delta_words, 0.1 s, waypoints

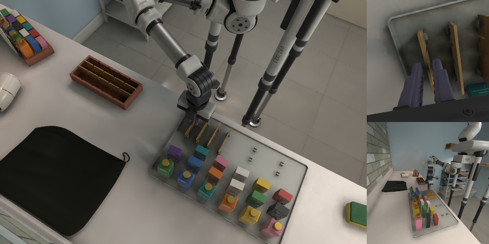R 81 847 451, 0 100 0, 87 0 -49, 14. Base. Camera 901, 5 89 46, 100 -5 0

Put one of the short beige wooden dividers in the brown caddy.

R down 12 tipaway 0 B500499500
